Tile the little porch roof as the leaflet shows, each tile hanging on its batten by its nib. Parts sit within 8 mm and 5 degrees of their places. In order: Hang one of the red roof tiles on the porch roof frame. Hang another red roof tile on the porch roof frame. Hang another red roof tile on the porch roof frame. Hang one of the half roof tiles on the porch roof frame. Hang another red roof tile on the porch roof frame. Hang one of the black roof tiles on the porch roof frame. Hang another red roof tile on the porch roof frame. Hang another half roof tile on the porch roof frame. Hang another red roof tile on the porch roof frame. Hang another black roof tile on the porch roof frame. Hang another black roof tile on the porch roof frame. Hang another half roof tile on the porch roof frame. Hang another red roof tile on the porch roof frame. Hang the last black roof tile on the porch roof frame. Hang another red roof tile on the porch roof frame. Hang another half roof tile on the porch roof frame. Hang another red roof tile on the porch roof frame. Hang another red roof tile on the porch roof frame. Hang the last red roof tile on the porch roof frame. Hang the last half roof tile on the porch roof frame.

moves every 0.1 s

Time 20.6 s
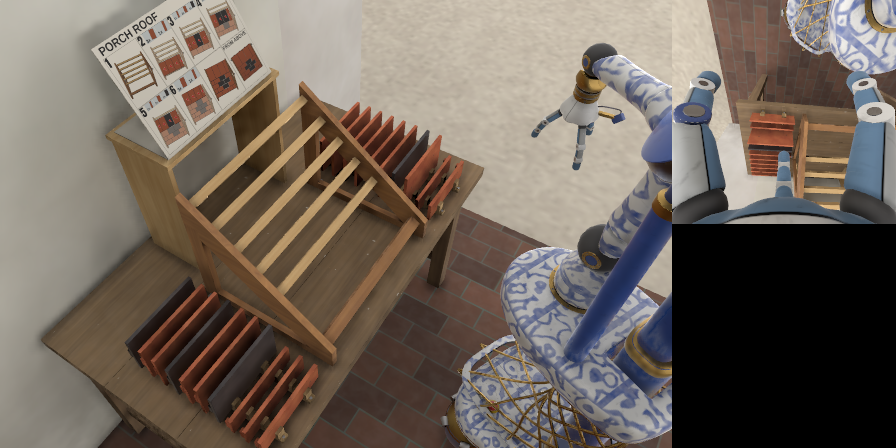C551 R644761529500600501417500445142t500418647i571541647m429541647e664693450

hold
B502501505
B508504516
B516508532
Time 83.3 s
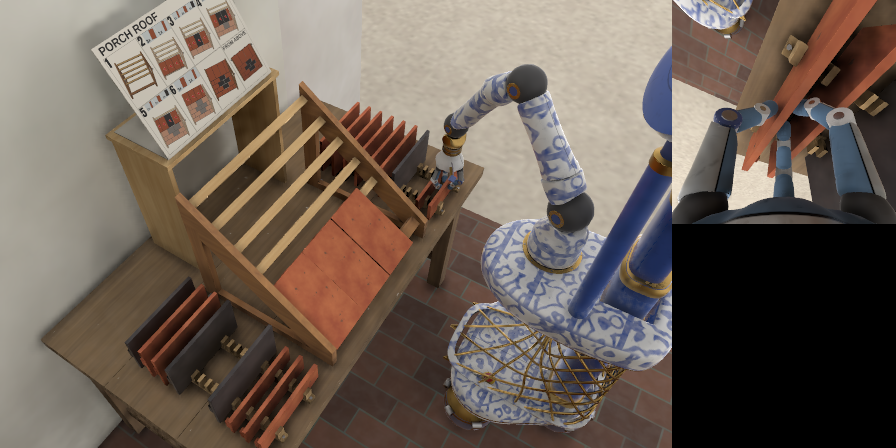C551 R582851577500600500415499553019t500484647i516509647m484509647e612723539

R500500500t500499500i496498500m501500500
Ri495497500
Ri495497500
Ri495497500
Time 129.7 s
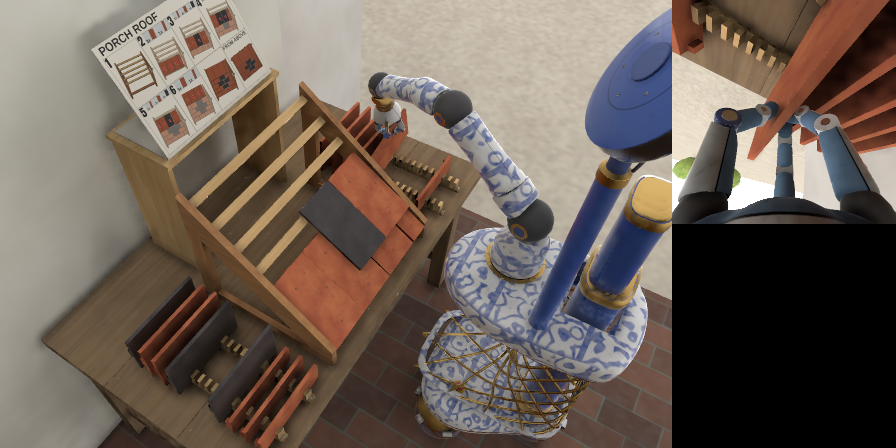C551 R538824614519593532415500553004t500485646i503505645m493506643e568736531

R499463497510500494500
R500454493508498495500
R501449486507496495500
R502448477505493497500
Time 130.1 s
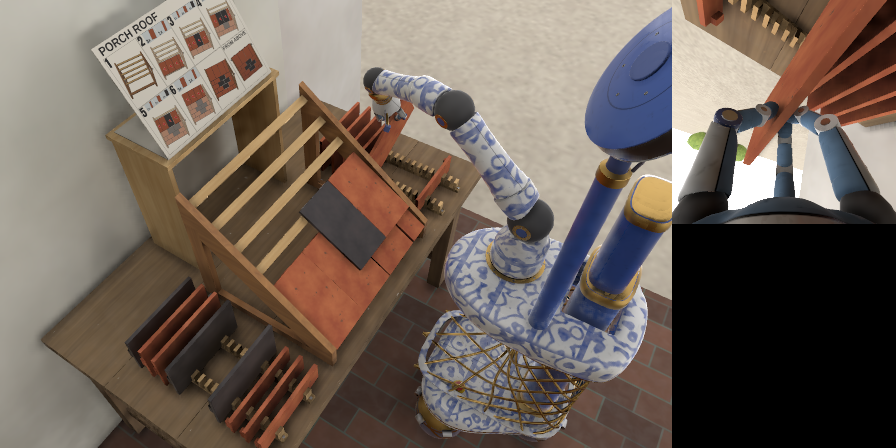C551 R538807611525586544413499550004t500485646i502506645m493505643e568728521

R502452470503490498500
R503455466501488499500
R503457464500487499500
R502458461499486499500
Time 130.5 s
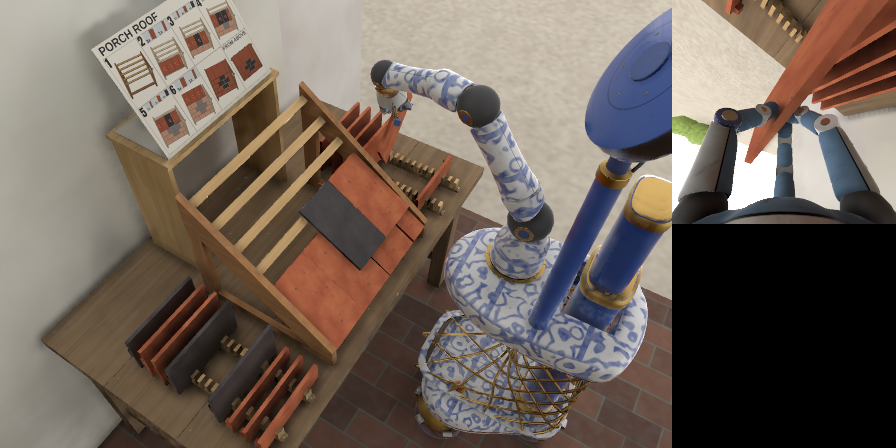C551 R539788598518585550406499535004t500485646i502506645m493506643e579713507

R501460460499485499500
R500463458500484500500
R499467456500483500500
R497475455499482499500
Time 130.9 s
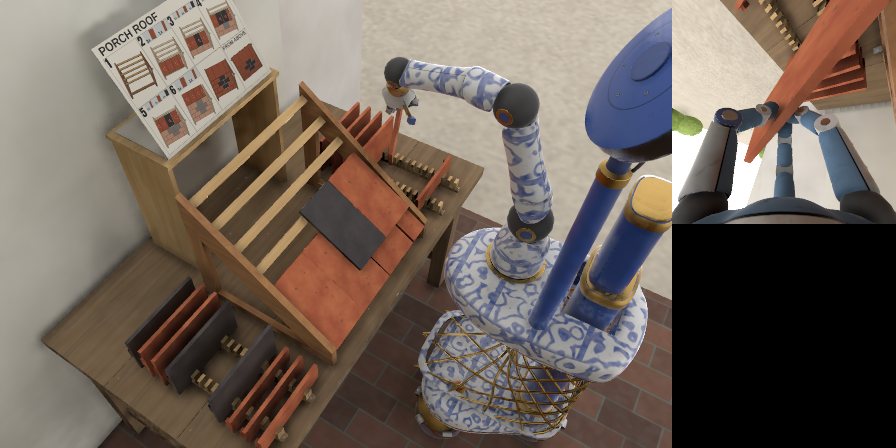C551 R539775583507584553401499515004t500485646i502506645m493506643e596704495

R496484455499481499500
R495492457499482500500
R495497461500484500500
R494501469500487499500
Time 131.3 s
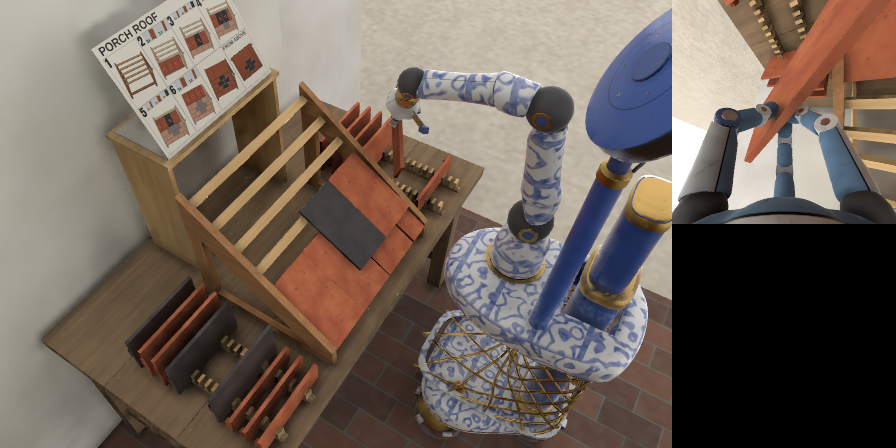C551 R537769565493584553401499489004t500485646i502506645m493506643e610700488

R495501478499491499500
R498499488499495500500
R500498495
R500498499
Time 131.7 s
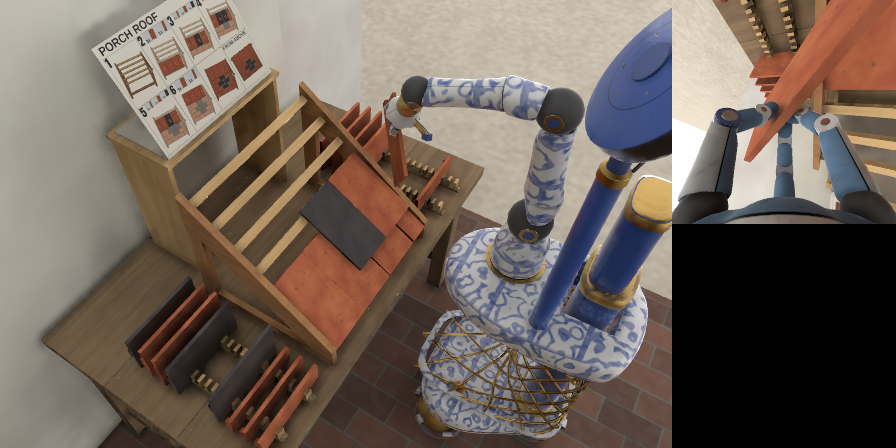C551 R536770557488585552403500478004t500485646i502506645m493506643e613700487

hold
hold
hold
B500503500
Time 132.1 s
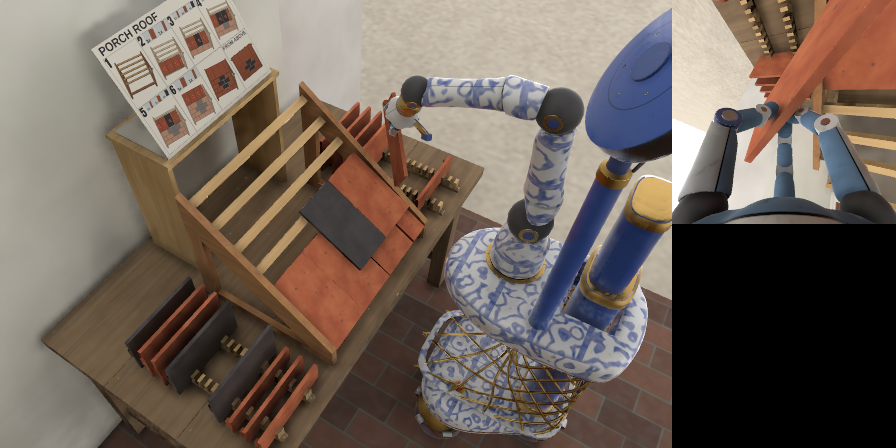C551 R536770557488585552403500478004t500485646i502506645m493506643e613700487

B500511500
B500523500
B500534500
B501541500
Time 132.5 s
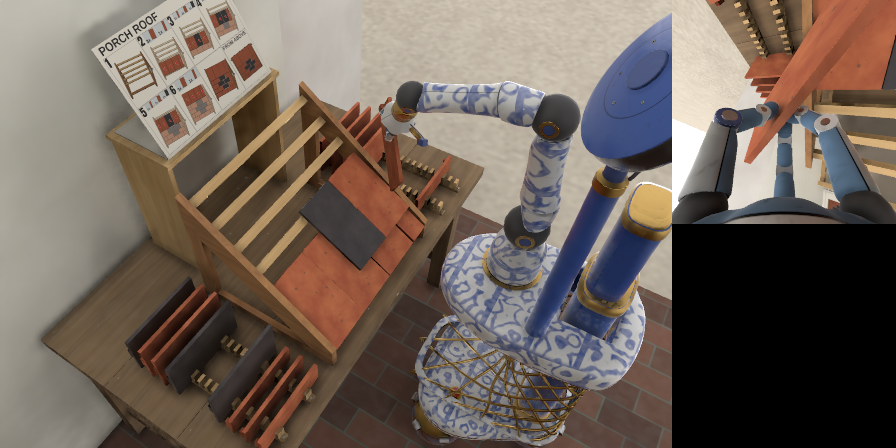C551 R531770550488585552403499478004t500485646i502506645m493505643e608700479

B501543500
B501541500
B500535500
B500527500
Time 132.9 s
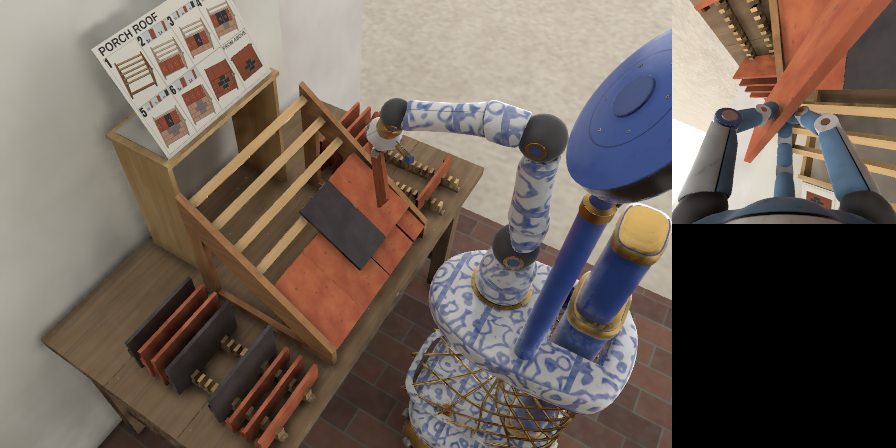C551 R522770535488585552403500478004t500485646i502506645m493506643e599700465

B500515500
hold
hold
hold
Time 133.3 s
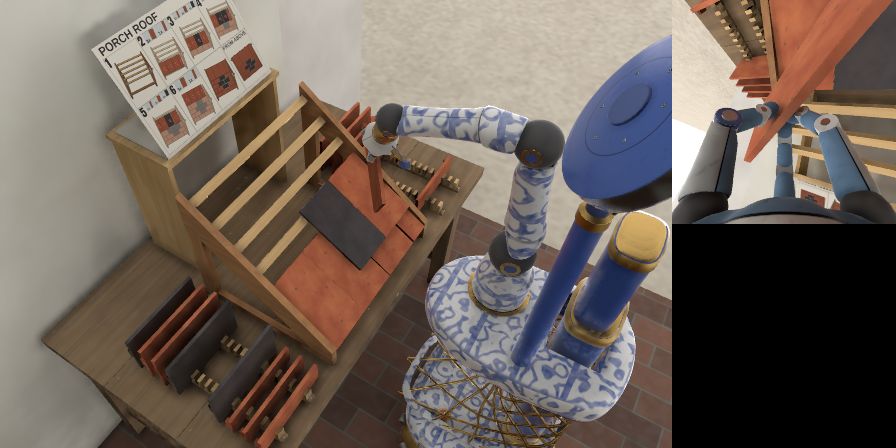C551 R520770532488585552403500478004t500485646i502506645m493505643e597700462

hold
hold
hold
R497499492500496500500
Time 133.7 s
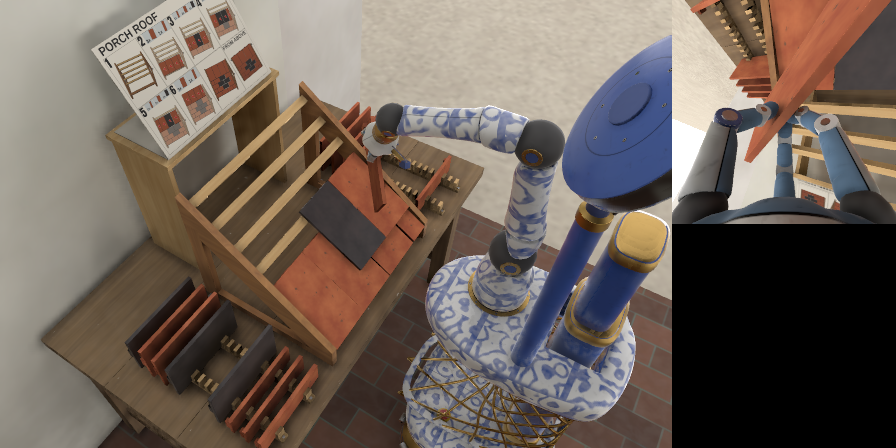C551 R520770532488585552403500478004t500485646i502506645m493506643e597700462

R493500483500492500500
R489501473500487500500
R486502467500484500500
R484502465500483500500
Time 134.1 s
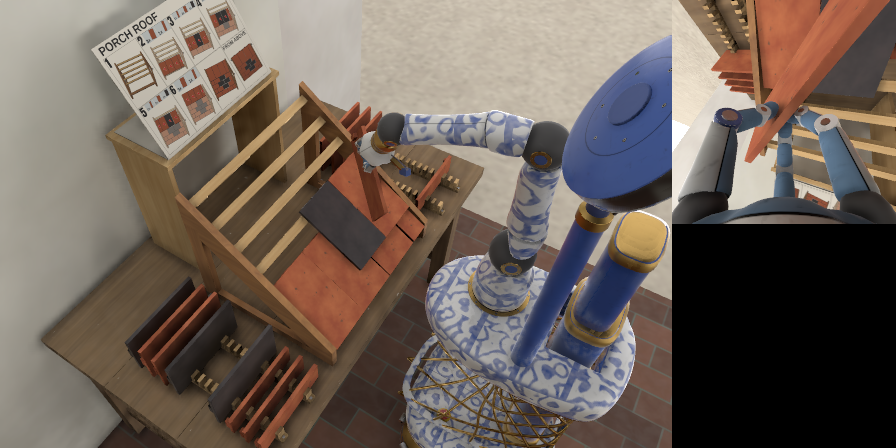C551 R515771522479585549408500461004t500485646i502506645m493506643e601700460

R484502465500483500500
R484502465500482500500
R484502465500482500500
R485503466500483500500
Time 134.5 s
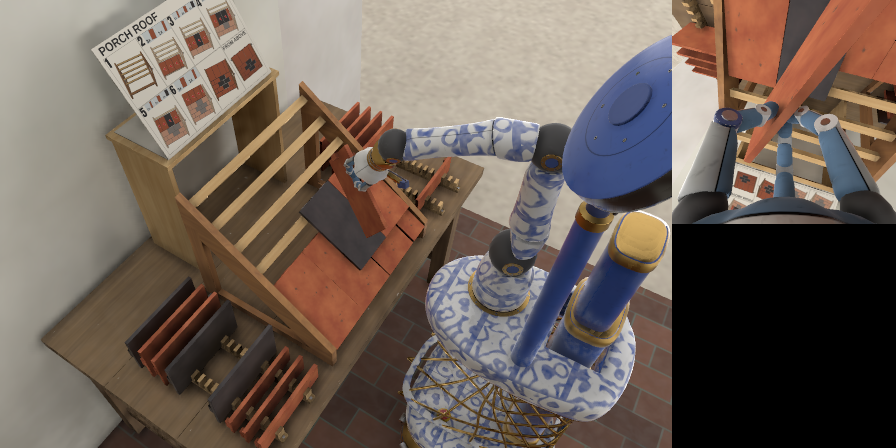C551 R509773509469584544419500442004t500485646i502506645m493506643e604700459

R484502466500483500500
R484503465500482500500
R484506467499483500500
R486513474499486500500
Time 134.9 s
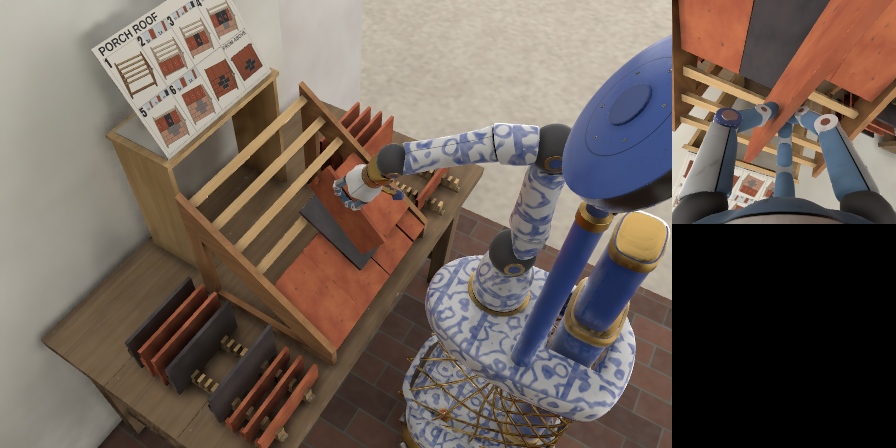C551 R501776493458584533438500421004t500485646i502506645m493505643e604700459

R488519482500490500500
R491519490500494500500
R495514496500497500500
R499507499
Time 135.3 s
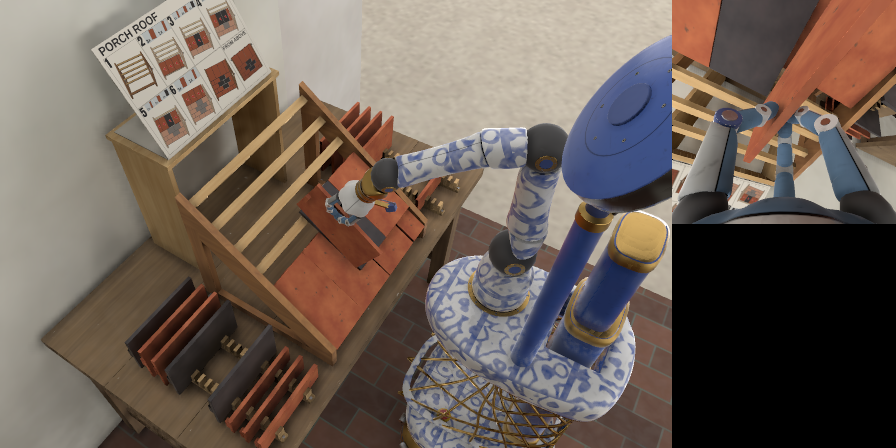C551 R497784487455585529447501415004t500485646i502506645m493505643e599700459

hold
hold
hold
R496507503501497500500
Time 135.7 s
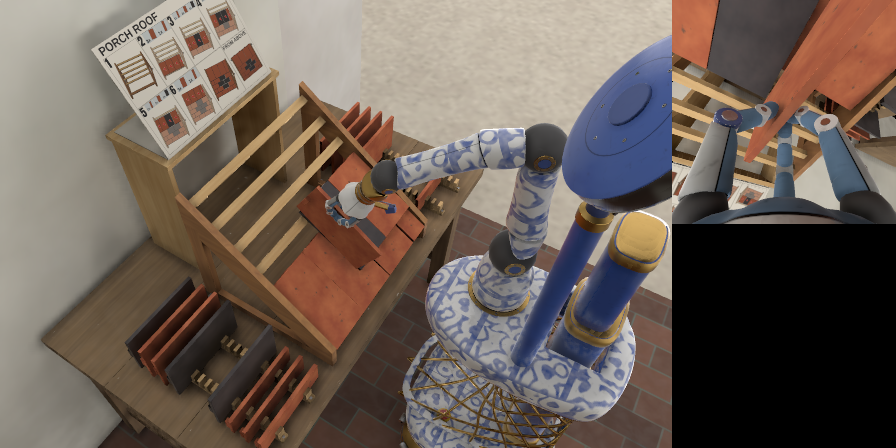C551 R497785487455585529447501415004t500485646i502506645m493505643e599700459

R492515506502495499500
R492516506502496499500
R494510502502499499500
R493505493506504496500
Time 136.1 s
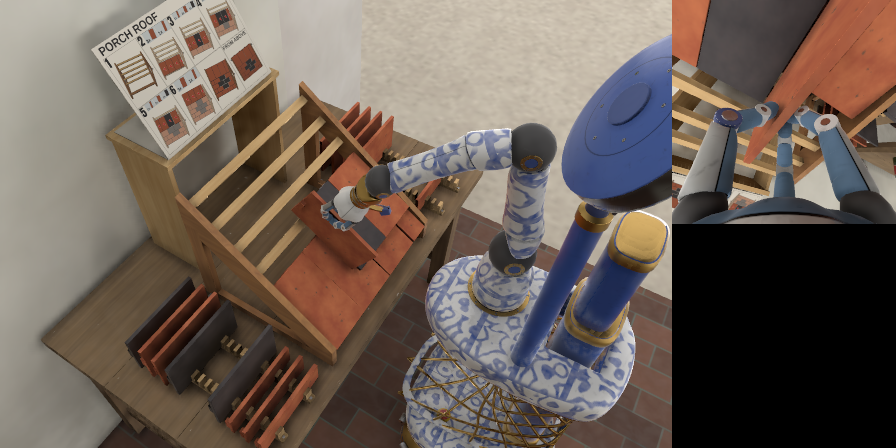C551 R493791489455585529451503413004t500485646i502506645m493505643e592700460

R490501486511508493500
R486500482514510492500
R485502482515511492500
R484504482515511492500
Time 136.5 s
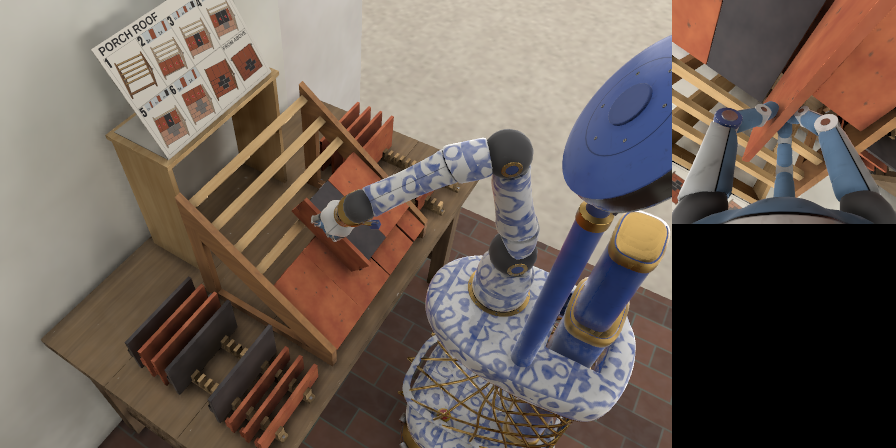C551 R489792483469582548441524423004t500485646i502506645m493505643e579703457

R482507482515510491500
R479511481515510491500
R477515482515510491500
R475519484515510491500
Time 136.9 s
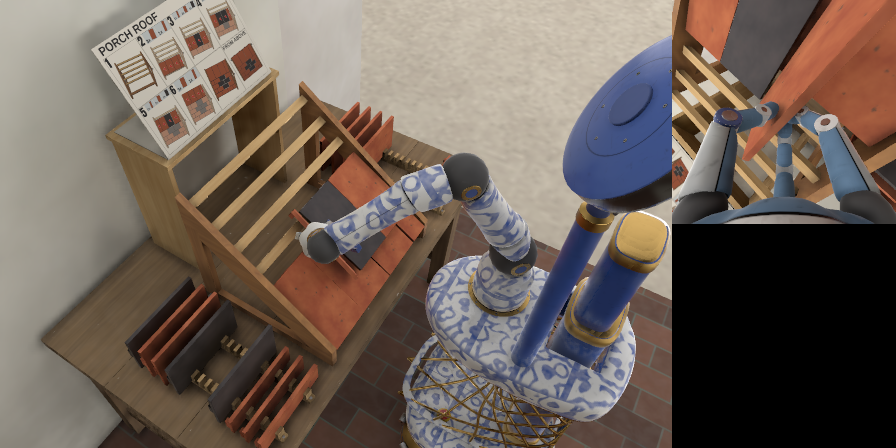C551 R481796476488572568435547440004t500485645i502506645m492505643e558713449

R474523488514510491500
R474527492514510491500
R475530495514510491500
R477532498514510492500t500527483i471477467m528481473
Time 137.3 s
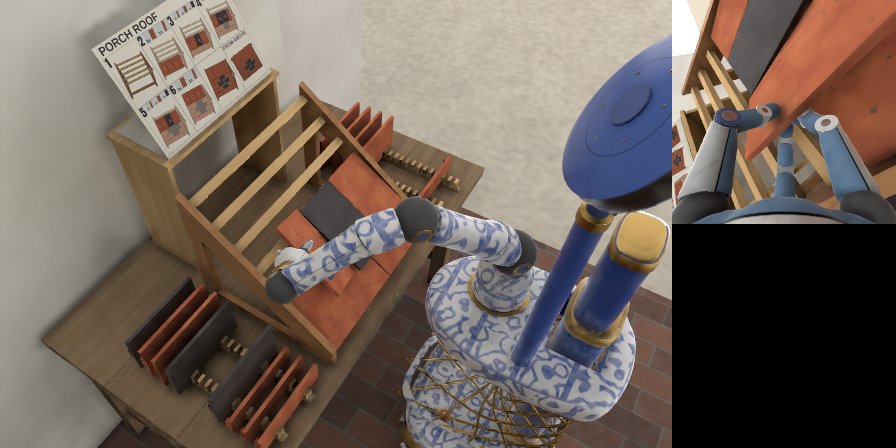C551 R472805472507559581435564459005t500487644i502508645m492507644e535736439

R481532500513509492500i470476466
R492524501508505495500t500526484
R502514499i470475465
R506505498t500525485m528479472
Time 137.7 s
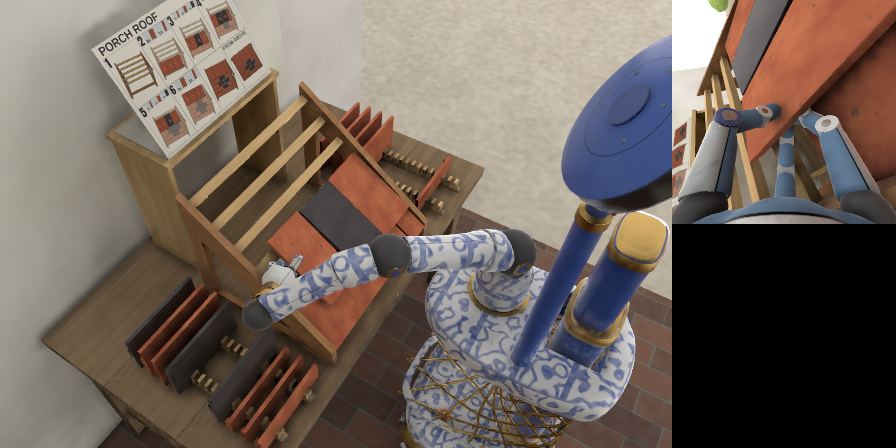C551 R467815471522543587438575478006t500488644i502509646m493509644e526757435

R504503498i469474464
hold
hold
R499500501499501503500t500519490i474480475m523484481
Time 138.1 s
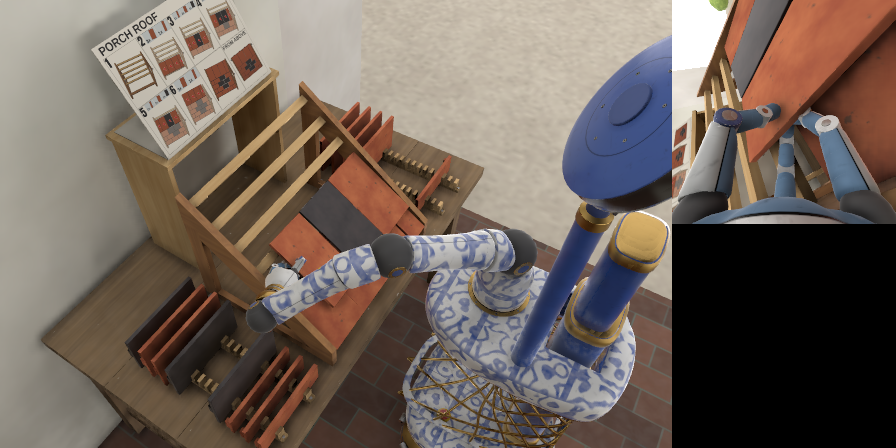C551 R468816470521543588438575478006t500488644i502509646m493509644e526756435

R498499500499502505500t500507497i490492493m509494495
R498499500499501504500t500499500i500499500m499500500
Rt500498500i500500499
Rt500498500i500500499m498499499
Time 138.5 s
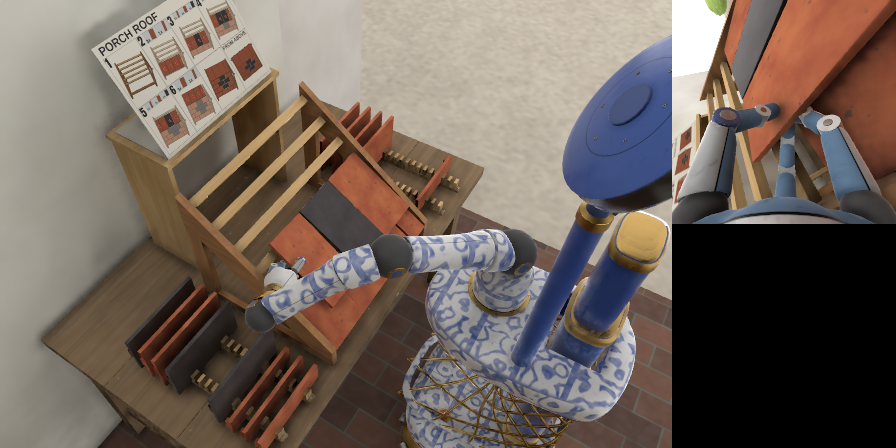C551 R468816470521544587434572480010t500486644i504510647m491511645e526756435

R500499499t500498500i501500499m498500499
R501499495499500501500t500494501i506502500m494501500
R502500490498499501500t500484502i519507500m486504501
R505504484497498502500t500484502i525509499m482505501
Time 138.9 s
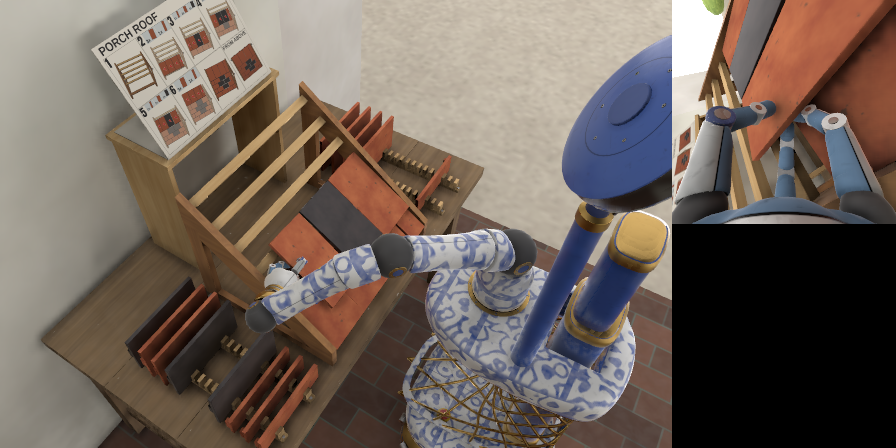C551 R468816468520546587433571478024t500478645i511513646m484513645e527755434

R508506479496497503500t500490501i524508498m483504500
R510506478494496504500t500498501i520505499m487502500
R509504482493495504500t500501501i512501500m498500501
R501499494494496503500i498497502m504499501
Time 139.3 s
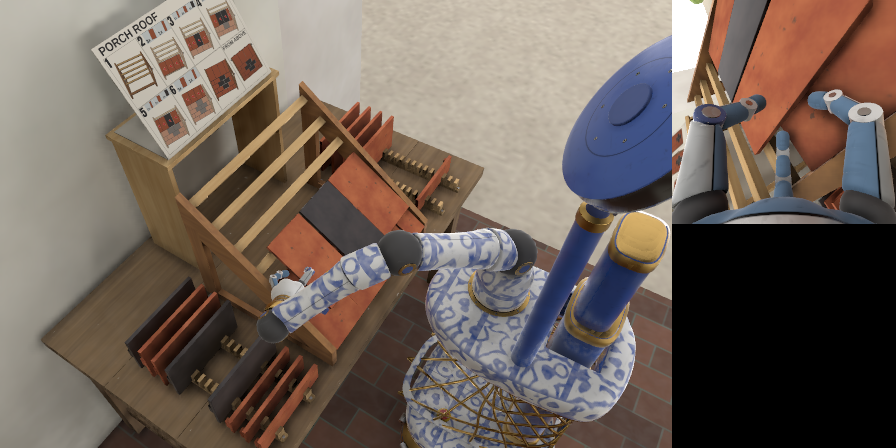C551 R471819460513553584431566469056t500469647i535519645m468517646e531748432

R493496505497498502500t500501500i492497502
R492496512i491497502m504499500
R498497513499500500500
R501498511i497499500
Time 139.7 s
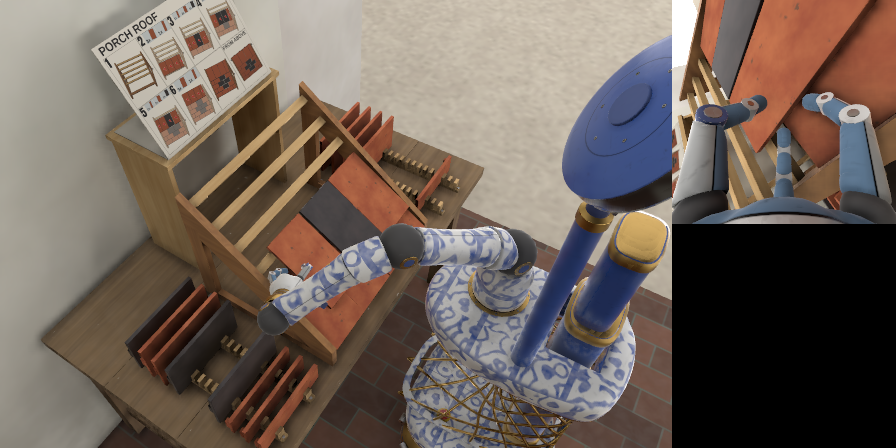C551 R469818463510556583431564466046t500470647i528516647m473516647e531745434

R502499506
R501499503
R501499502i499498500
hold
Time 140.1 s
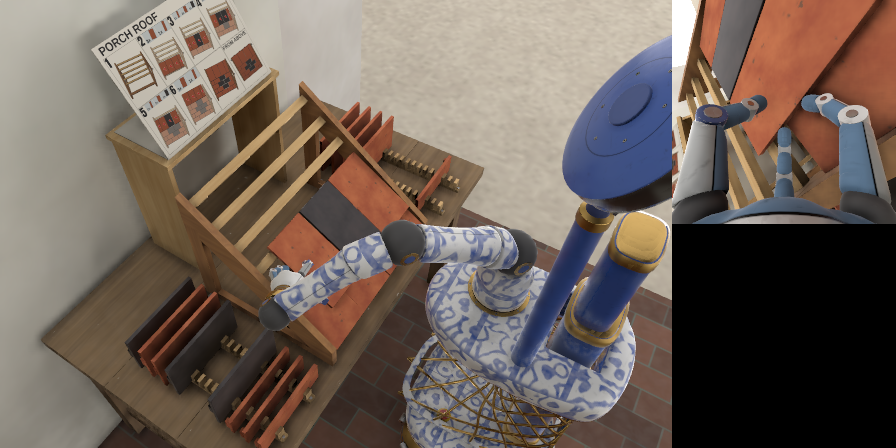C551 R470817465510556582431564465046t500470647i527516647m474516647e531744435

Ri499498499m500499500
hold
R501497498
R503488491t500508498i491494497m509494497
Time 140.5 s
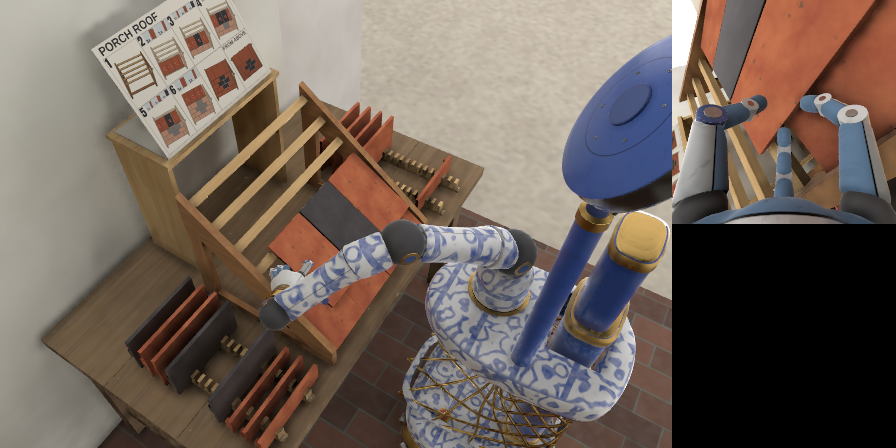C551 R470816464510556582431564466044t500470647i525515646m474515647e532744435

R506479483499501501500t500517494i480489492m520488491
R510472475497504503500t500524490i472484485m528484484
R513474472495508505500t500494502i507504503m493504503
R512488472494512507500
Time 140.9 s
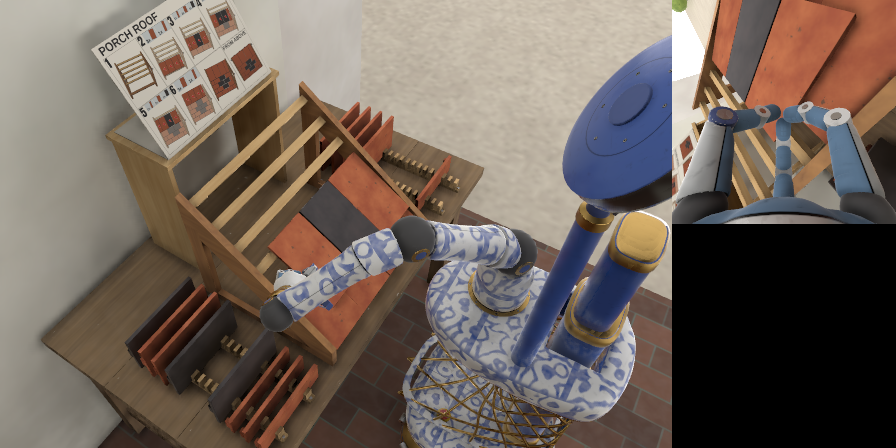C551 R475806454513561578425558468015t500482643i512507642m487507642e536739433

R509502474492514508500
R506510475491515508500
R505511475491515509500
R504512474491514509500
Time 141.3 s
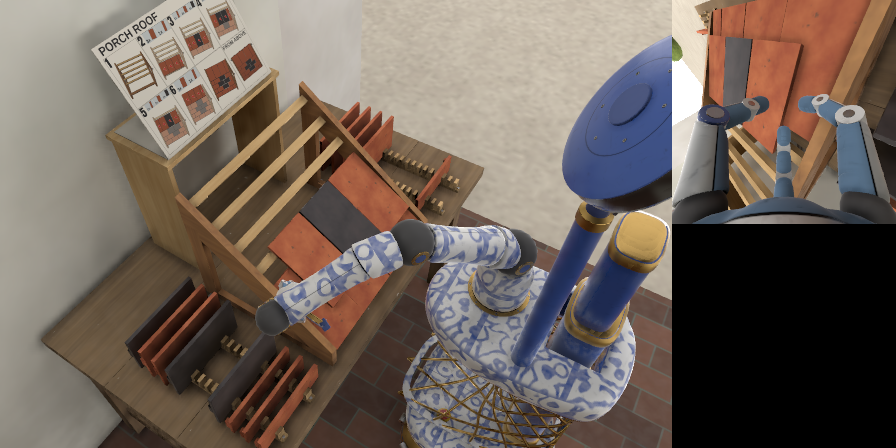C551 R477811442520572566413544479040t500472646i524514646m476514646e535740432

R503511473491514509500
R501511473491514509500
R499512473491514509500
R497512472490514509500
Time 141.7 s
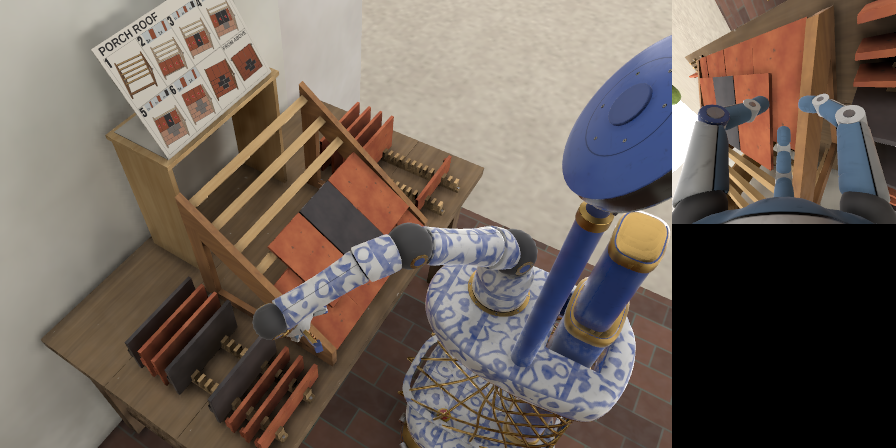C551 R478816430522583552405530493040t500472646i524514646m476514646e535742431

R496511471490514509500
R495511470491514509500
R494512470491514509500
R492512469490514509500
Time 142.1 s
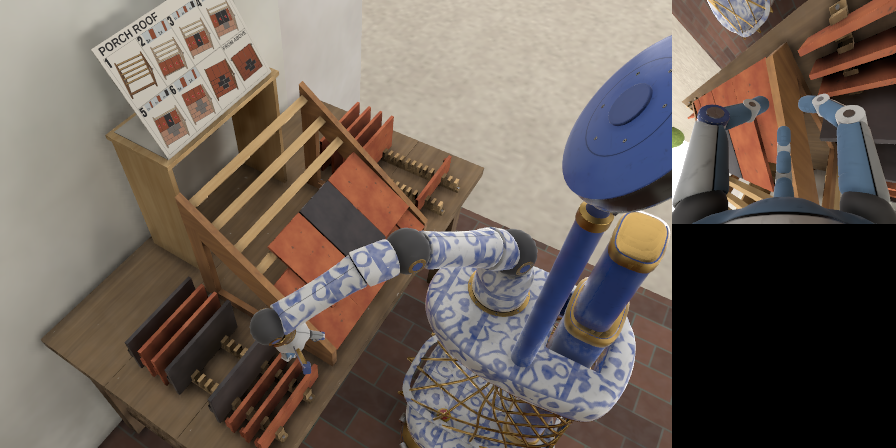C551 R475821417520591536402518510040t500472646i524514646m476514646e534744429

R491511469490514509500
R490511468491514509500
R488512467491514509500
R486512466491514509500
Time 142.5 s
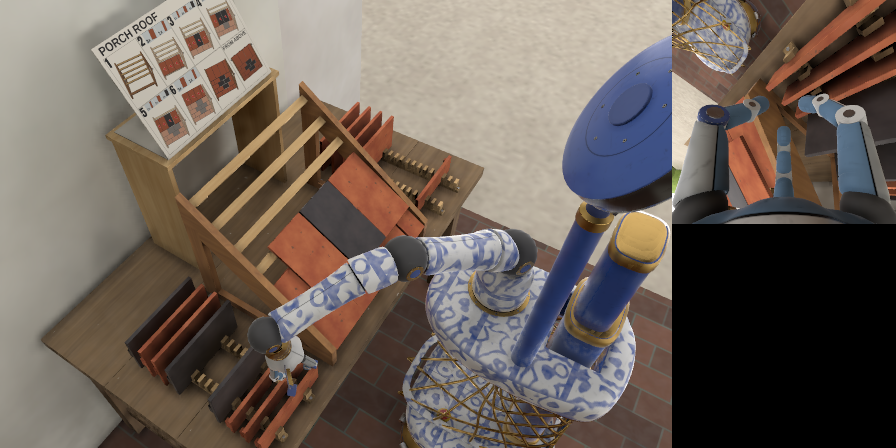C551 R471826404515596522404509526040t500472646i524514646m476514646e532748427

R485512466490514510500
R483513465490514510500
R483515467491514509500
R485521471493511508500
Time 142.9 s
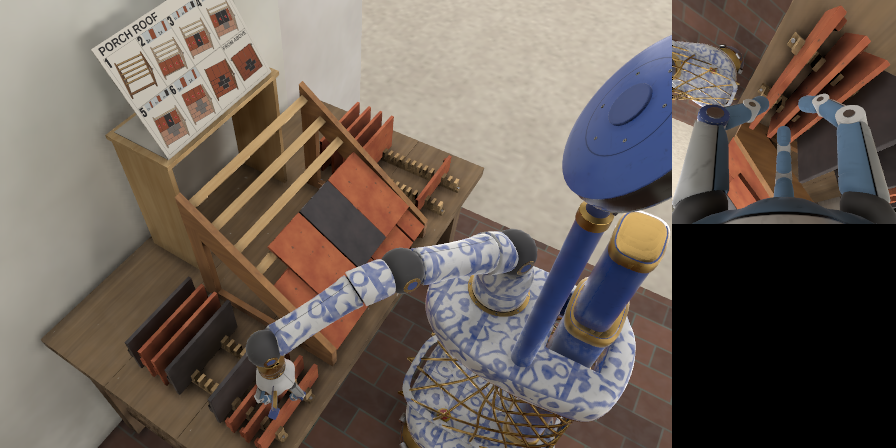C551 R464832388504600505412501547040t500472646i524514646m476514646e531754424

R488523478494508506500
R492521487496505504500
R495516494498503503500
hold
